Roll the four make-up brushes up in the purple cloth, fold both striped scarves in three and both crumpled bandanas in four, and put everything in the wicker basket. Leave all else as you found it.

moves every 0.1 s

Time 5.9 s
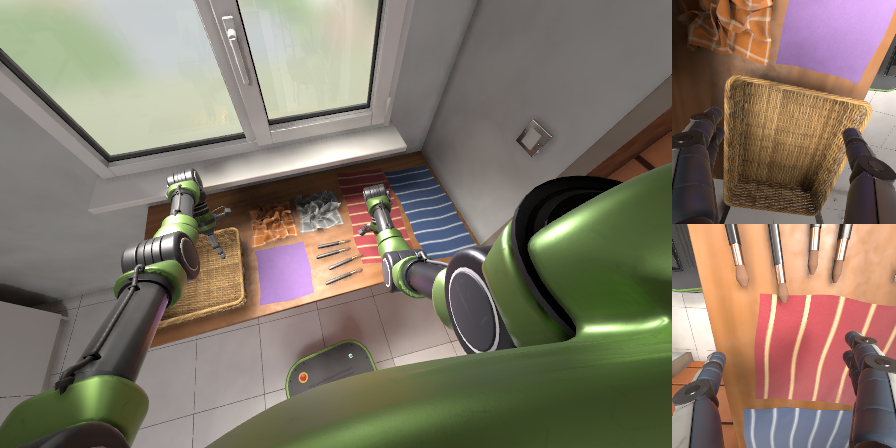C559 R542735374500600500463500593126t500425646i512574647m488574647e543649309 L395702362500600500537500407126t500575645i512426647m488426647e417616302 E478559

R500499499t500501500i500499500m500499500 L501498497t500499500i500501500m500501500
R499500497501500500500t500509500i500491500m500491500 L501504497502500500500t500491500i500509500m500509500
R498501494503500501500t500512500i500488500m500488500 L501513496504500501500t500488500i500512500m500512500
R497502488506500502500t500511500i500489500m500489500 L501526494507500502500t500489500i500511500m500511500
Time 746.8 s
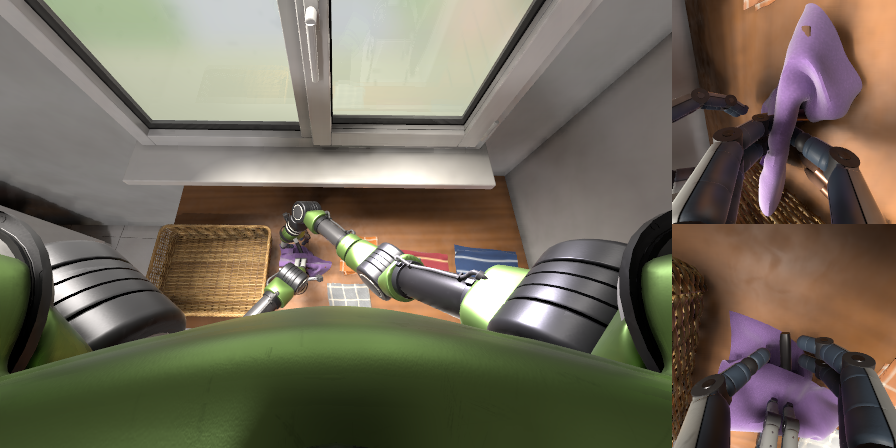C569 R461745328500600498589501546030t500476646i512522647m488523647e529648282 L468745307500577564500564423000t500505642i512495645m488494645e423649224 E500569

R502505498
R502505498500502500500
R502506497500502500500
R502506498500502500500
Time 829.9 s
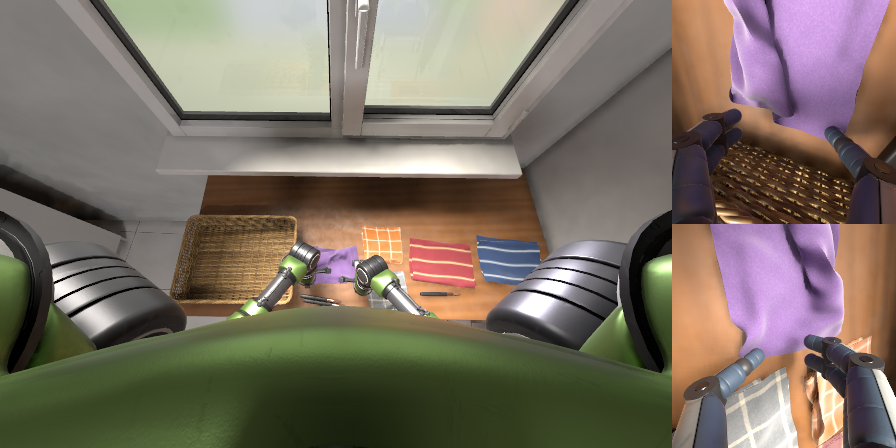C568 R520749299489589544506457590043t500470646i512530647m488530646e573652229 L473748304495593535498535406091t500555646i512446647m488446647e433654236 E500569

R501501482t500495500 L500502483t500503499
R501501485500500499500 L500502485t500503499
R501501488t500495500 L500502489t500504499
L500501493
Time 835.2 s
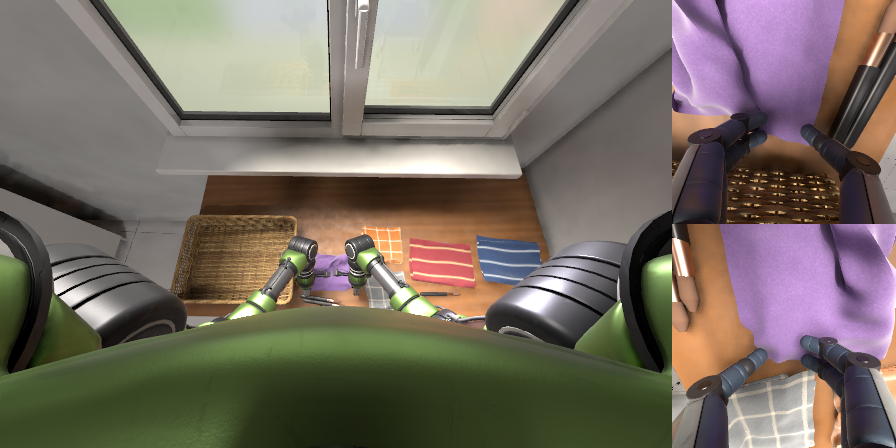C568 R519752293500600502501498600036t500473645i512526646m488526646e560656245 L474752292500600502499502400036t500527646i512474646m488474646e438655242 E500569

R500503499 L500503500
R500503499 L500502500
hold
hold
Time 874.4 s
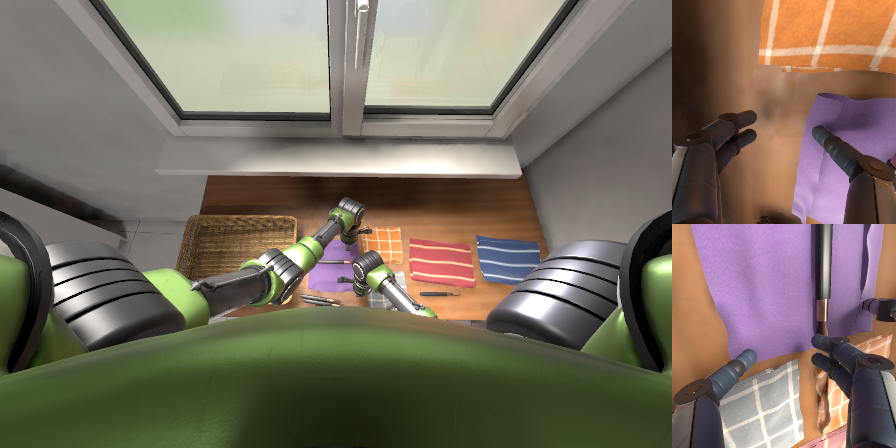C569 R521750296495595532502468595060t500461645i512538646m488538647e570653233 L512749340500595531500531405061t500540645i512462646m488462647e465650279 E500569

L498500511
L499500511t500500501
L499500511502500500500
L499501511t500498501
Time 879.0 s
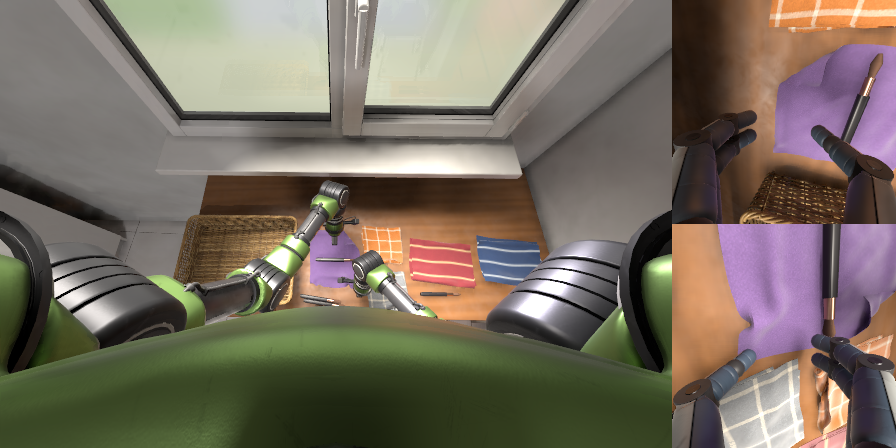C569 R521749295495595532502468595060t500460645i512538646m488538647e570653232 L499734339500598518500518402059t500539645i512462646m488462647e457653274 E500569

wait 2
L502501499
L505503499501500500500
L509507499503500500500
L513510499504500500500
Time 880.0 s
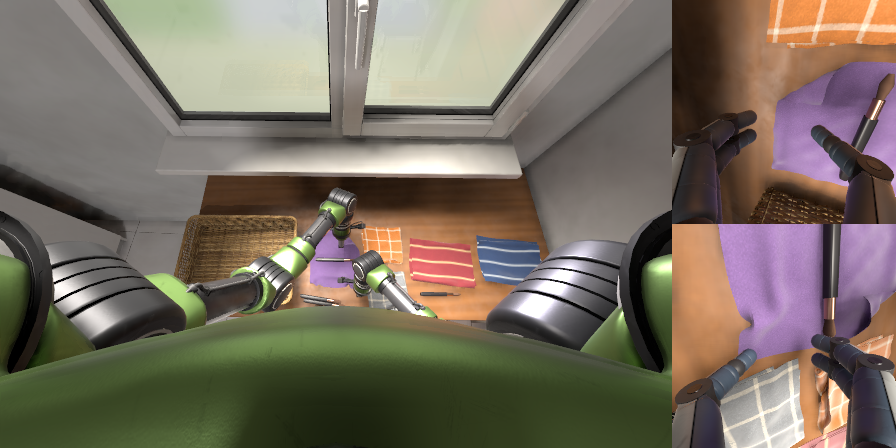C569 R521749295495595532502469595060t500461646i512538646m488538647e570653232 L505739339500597524500524403059t500539645i512462646m488462647e460653275 E500569

L512519499505500500500
Rt500499500 L510519500504500500500
L508517500503500499500
L505513500503500499500
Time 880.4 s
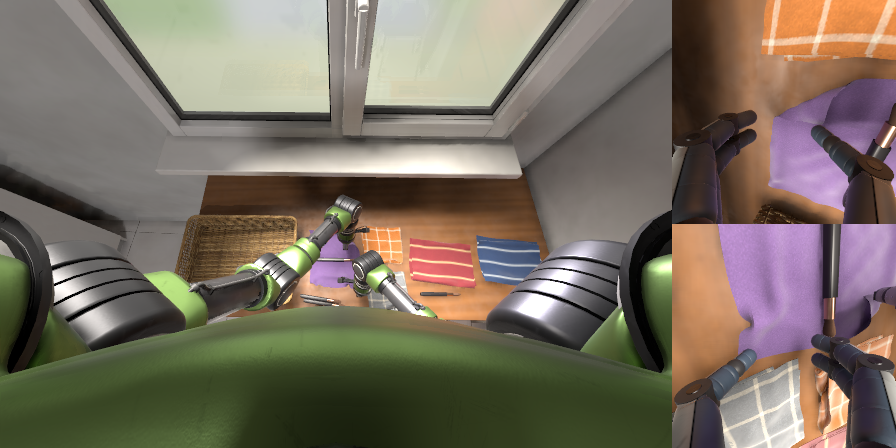C569 R521749295495595532502468595060t500461646i512538646m488538647e570653232 L509747339499596530500530404059t500539645i512462646m488462647e463651277 E500569

L504509500
Rt500499500 L503504502
L505501504
L506500506
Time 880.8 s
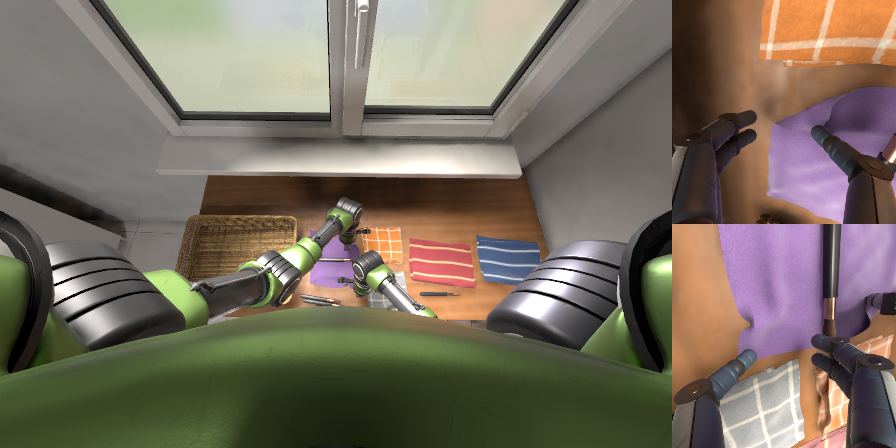C569 R521749295495595532502468595060t500461645i512538646m488538647e570653232 L511749340500595531500531405059t500539645i512462646m488462647e464651279 E500569

L508499508501500500500
Rt500499500 L508499509
L509499509
L509499509
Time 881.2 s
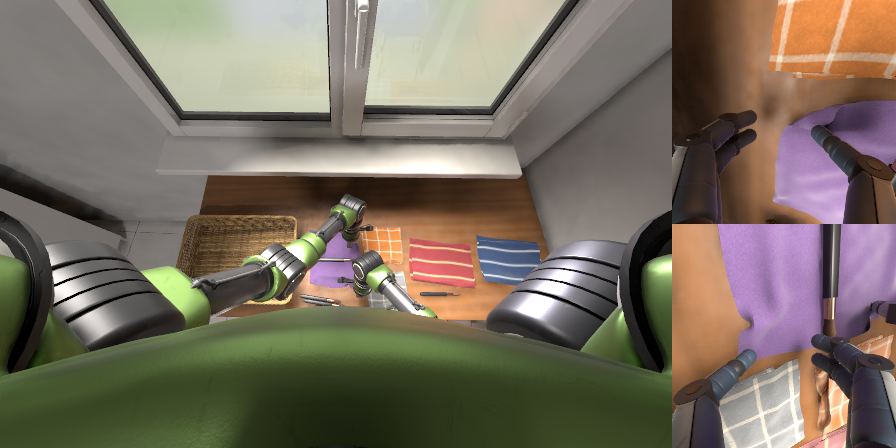C569 R521750295495595532502468595060t500461645i512538646m488538647e570653232 L514749343500595532500532405059t500539645i512462646m488462647e467649282 E500569

L510499509501500500500
L510499509
L510499510501500500500
L511499510501500500500
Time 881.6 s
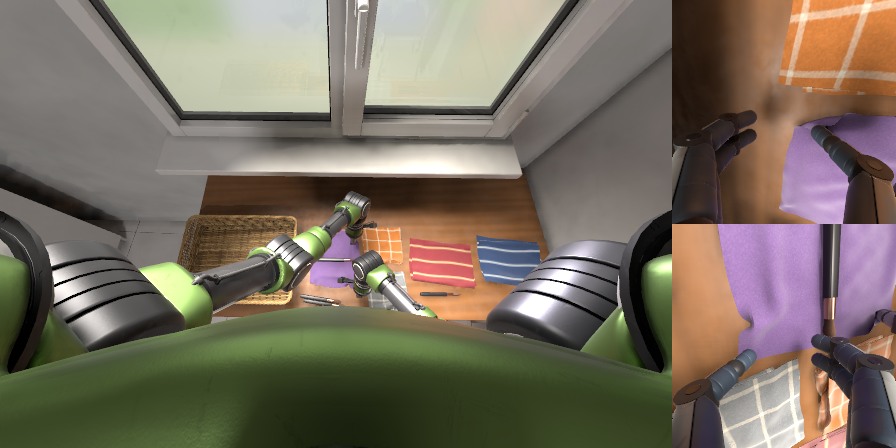C569 R521750295495595532502468595060t500461645i512538646m488538647e570653232 L517749346500595533500533405060t500539645i512462646m488462647e471646287 E500569

L511499510
L510499509501500500500
L507498508501500500500
L505497508
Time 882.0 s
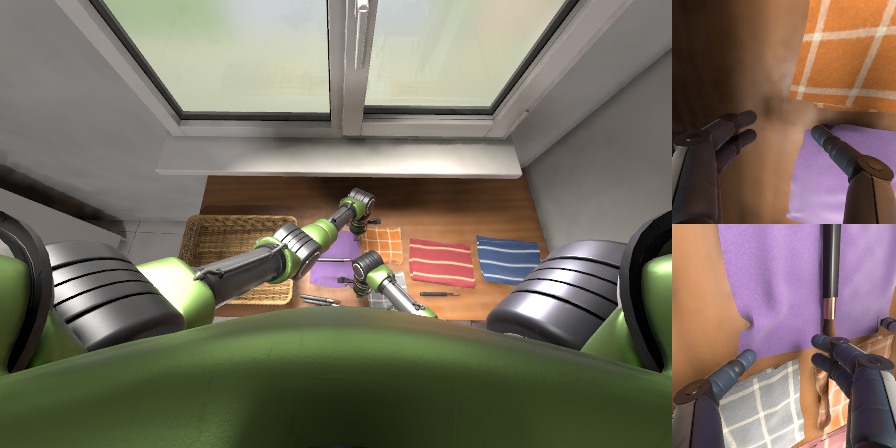C569 R521750295495595532502468595060t500461645i512538646m488538647e570653232 L520749350500594533500533406060t500539645i512462646m488462647e476642292 E500569

L504494507
L502491506
L501490504
L500491503
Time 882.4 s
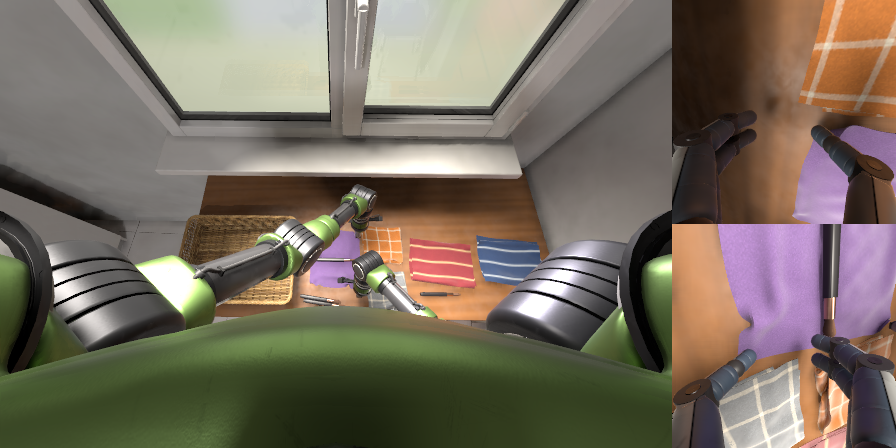C569 R521750295495595532502468595060t500461645i512538646m488538647e570653232 L522747352500594534500534406060t500539645i512462646m488462647e477641294 E500569

Rt500499501 L500493502
hold
hold
hold
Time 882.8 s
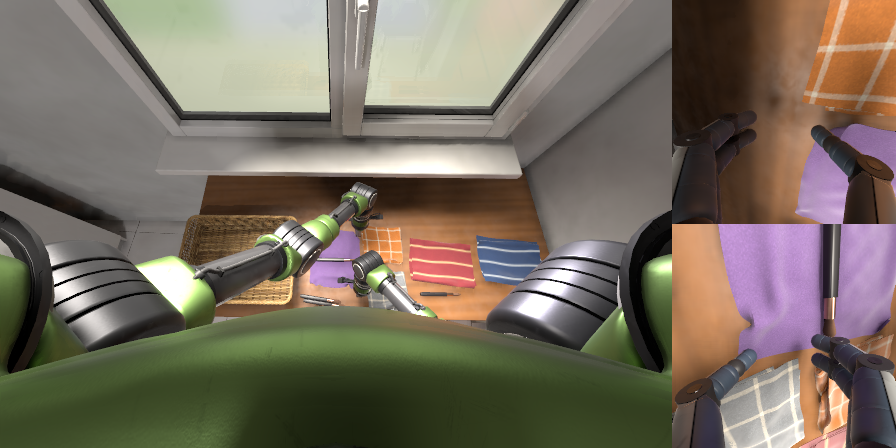C569 R521749295495595532502468595060t500461646i512538646m488538647e570653232 L522745353500594534500534406060t500539645i512462646m488462647e476641293 E500569

R500494500500500499500t500501500i500498500m500498500 L495495495t500498500i500502500m500502500
R502486501498500499500t500510500i500490500m500490500 L489491489498500500500t500495500i500505500m500505500
R507481501496500498500t500512500i500488500m500488500 L481488479496501500500
R514482500493500498500t500512500i500488500m500488500 L475487471495501500500t500495500i500505500m500505500
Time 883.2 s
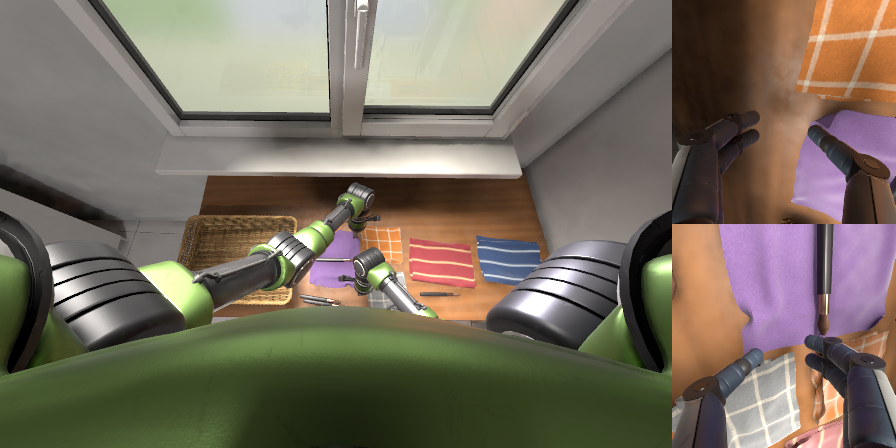C569 R523745295496596528501472596042t500470646i512529647m488529647e570653231 L518742349500595531499531405051t500535645i512466646m488466647e472645288 E500569

R526486500492500498500t500503499i500498500m500498500 L470490464494502500500i500502500m500502500
R538490501491500498500t500510497i500493498m500492498 L467492459494502500500t500492498i500506499m500506499
R550493501491500498500t500502500i500499500m500498500 L466494456493503501500t500497500i500502500m500503500
R559495501492500498500t500509498i500493499m500492499 L466495454493503501500t500501500m500501500
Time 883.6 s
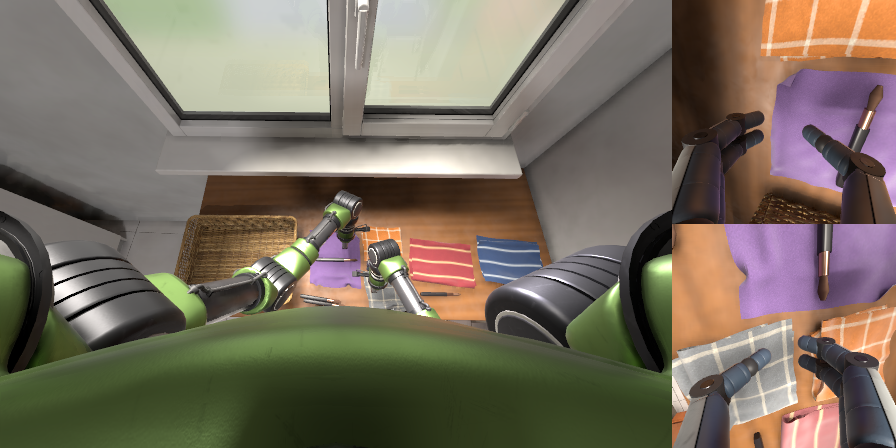C569 R536742296498598518501482598029t500477645i512523646m488523646e565652228 L507740335500597524497524403042t500529645i512470646m488470646e461652275 E500569

R564496500492500498500t500500501i500499501m500499501 L468497453493503501500t500503501
R567497500491500497500t500505499i500497500m500496499 L469498451493502501500i500499500
R564498499491500497500t500498502i500500501m500501501 L472498450493502501500m500499500
R561499499492500497500t500498501 L474499449493503501500
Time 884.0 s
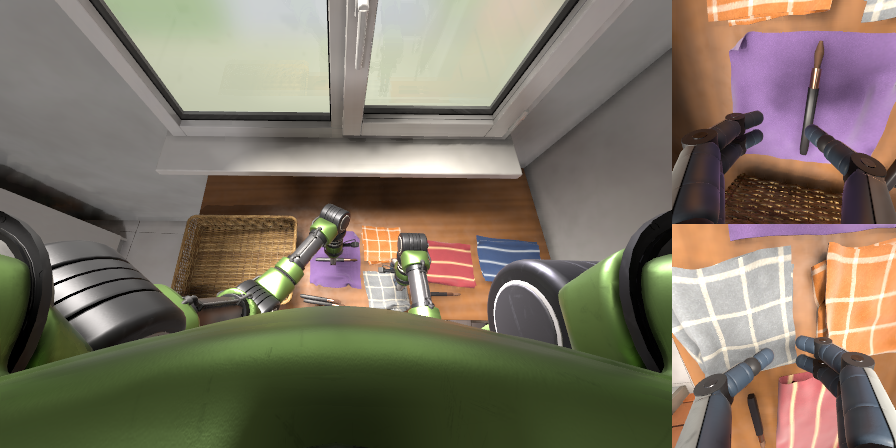C569 R558741296499600508500492600024t500479645i512521646m488520646e554653228 L497739319500599516494516402045t500532645i512469646m488470647e451656262 E500569

R558500497493500498500 L477501448494503501500
R556501495494500498500 L478502447494503500500
R555502491495500498500 L480504445494503500500
R553502488495500498500 L481505444494503500500
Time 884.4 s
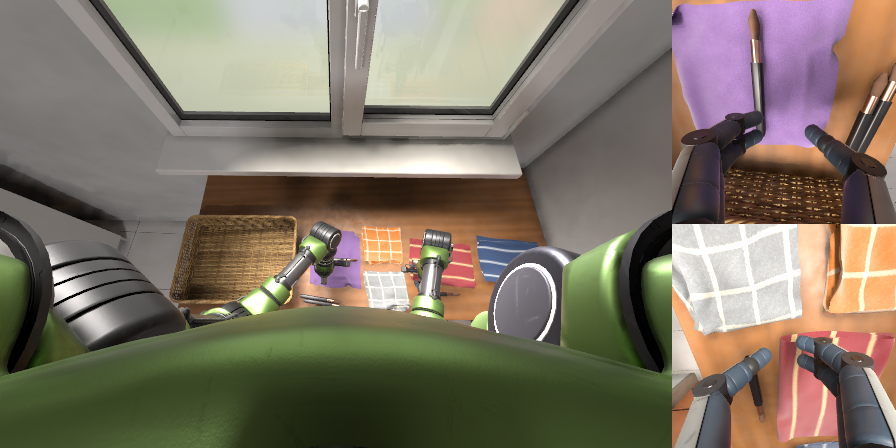C569 R577742293499600501501499600027t500478646i512521647m488521647e548654235 L490740300500600509490509401046t500532645i512469646m488469647e442656250 E500569

R550503485495500499500 L484507444494503500500
R546504483495499499500 L485508446495503500500
R538507479495499499500 L488510450495503500500
R531509477496499498500 L490511456495503500500
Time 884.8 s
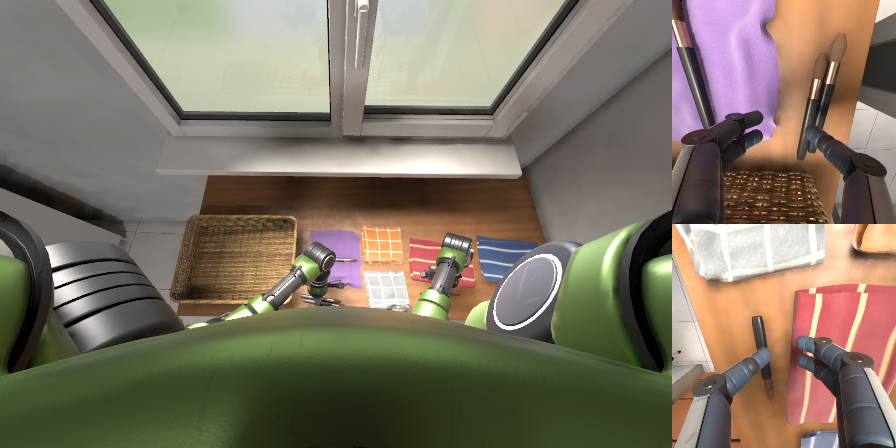C568 R591743288499600497500503600027t500478646i512521647m488521647e547655242 L486742284500600504487504401046t500532645i512469646m488469647e433655241 E500569

R521510476497500498500 L493511466
R514510478497500499500 L496510476497501500500
R507507485498500499500 L498506485
L499503493
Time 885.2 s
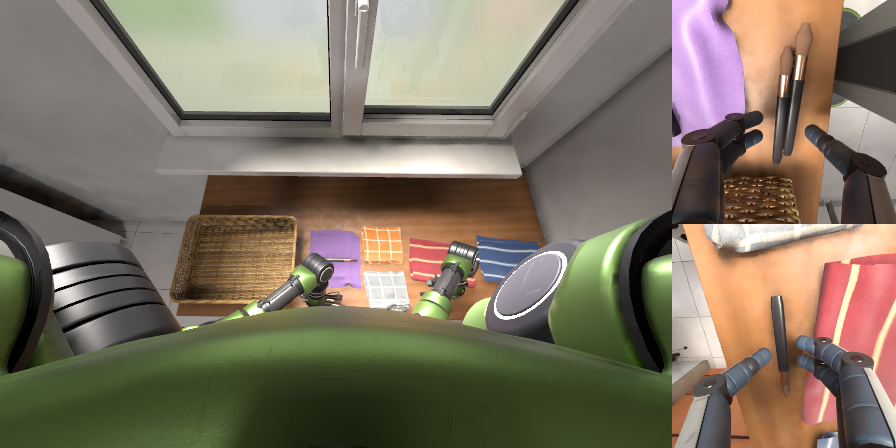C568 R597746281500600493500507600027t500478646i512521647m488521647e546655243 L484746275500600500485500401046t500532645i512469646m488469647e429654239 E500569

hold
hold
hold
R500501499501500500500 L500502500
R500503498 L500504500
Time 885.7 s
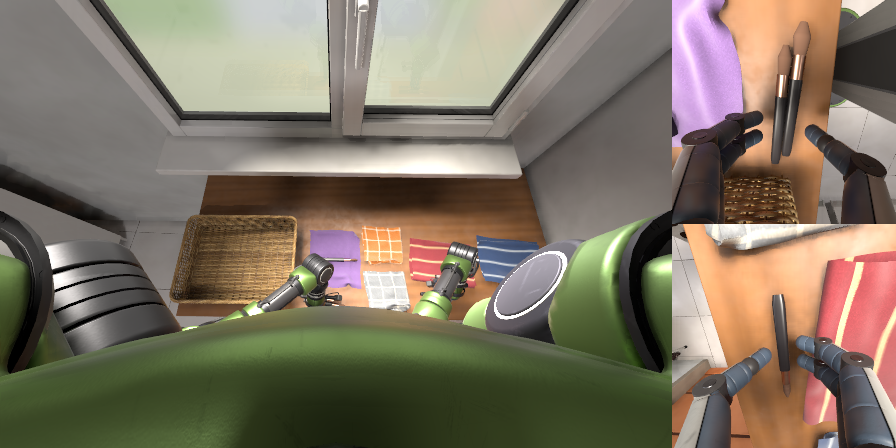C568 R597747280500600493500507600027t500478646i512521647m488521647e546655243 L484746274500600500485500401046t500532645i512469646m488469647e429654239 E500569

R501506498502500500500 L500508500
R501509498503500500500 L500510500500501500500
R501510498504500500500 L500512500
R500511497504500500500 L500512500
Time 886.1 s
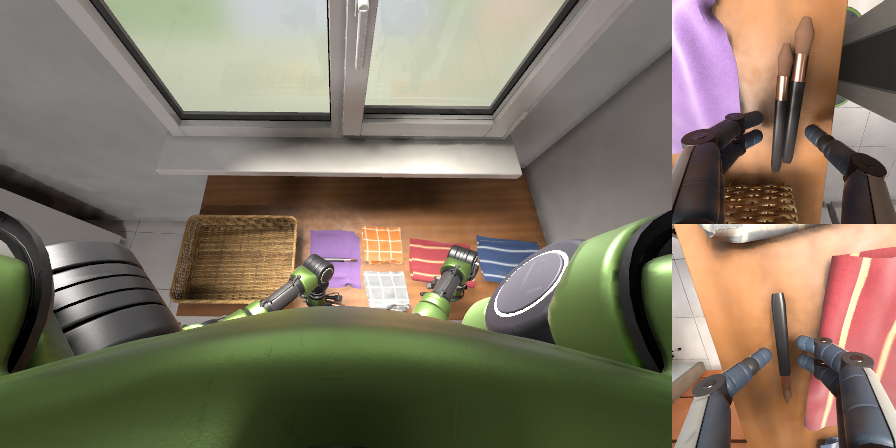C568 R597750280500600497500503600027t500478646i512521647m488521647e546655243 L484750274500600500484500401046t500532645i512469646m488469647e430654240 E500569

R500509497504500500500 L499511500
R500507498 L500508500
L500505500
hold
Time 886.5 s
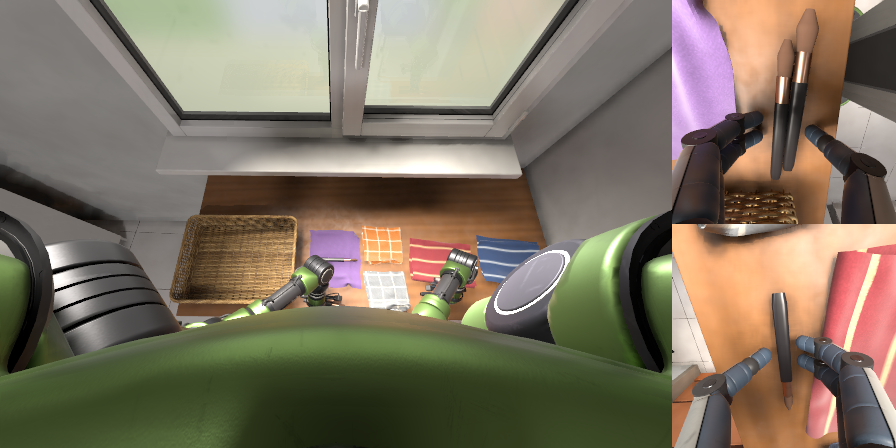C568 R597752280500600500500500600027t500478646i512521647m488521647e545655243 L484752275500600500484500401046t500532645i512469646m488469647e431655241 E500569

hold
hold
Rt500504500i500495500m500495500 Lt500496500i500504500m500504500
Rt500505500m500494500 Lt500495500m500505500
Rt500505500i500495500m500494500 Lt500495500i500504500m500505500
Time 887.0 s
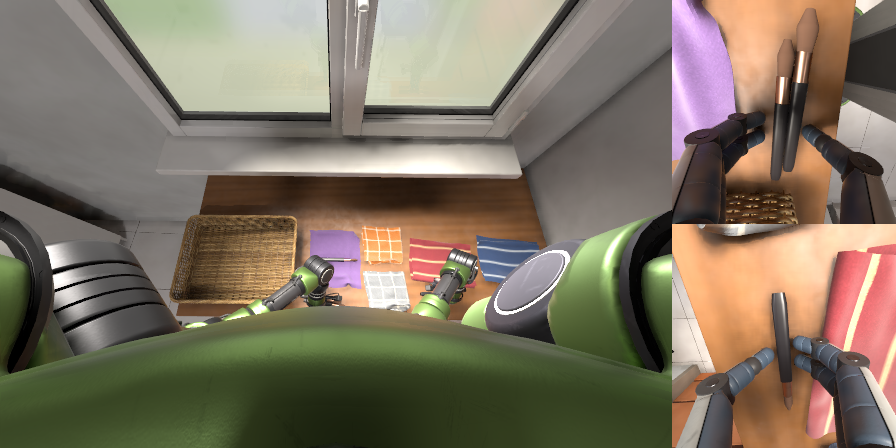C568 R597752280500600500500500600019t500481646i512518647m488517647e545655243 L484753275500600500484500401039t500528645i512472646m488473646e431655241 E500569

Rt500505500i500495500m500494500 Lt500495500i500504500m500505500
Rt500505500i500495500m500494500 Lt500495500i500504500m500505500
Rt500505500i500495500m500494500 Lt500495500i500504500m500505500
Rt500500499i500497500m500498499 Lt500495500i500504500m500505500
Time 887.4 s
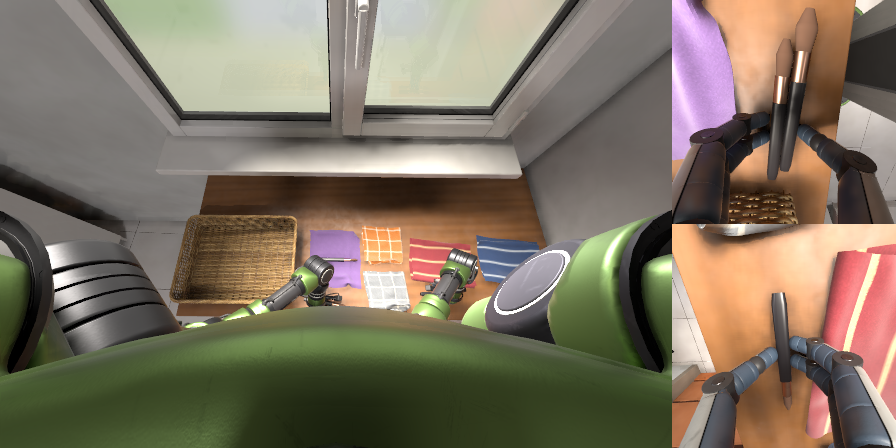C568 R597752280500600500500500600012t500485646i512514647m488513648e545655243 L484753275500600500484500401029t500523646i512477646m488478647e431655241 E500569

Rt500505497i500496498m500495497 Lt500500501i500504500m500501500
Rt500510496i500493497m500491496 Lt500501500i500504500m500499500
Rt500514495i500491496m500489496 Lt500498499i500499500m500502499
Ri500491496 Lt500493498i500502500m500505499
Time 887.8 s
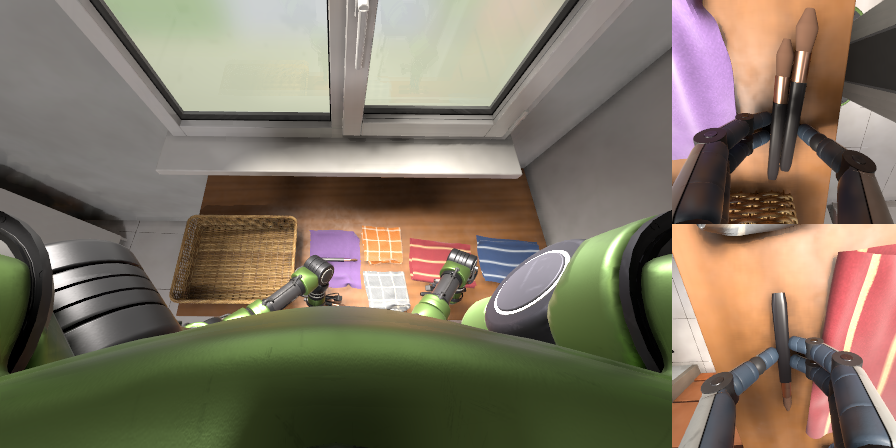C568 R597752280500600500500500600010t500486645i512513647m488512647e545655243 L484753275500600500484500401028t500523646i512478647m488478647e431655241 E500569

Lt500489496i500505498m500508498
Rt500512495i500490496 Lt500486495i500510497m500511497
hold
Lt500488496m500511497
hold
hold
hold
hold
Li500510497
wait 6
Lt500489497
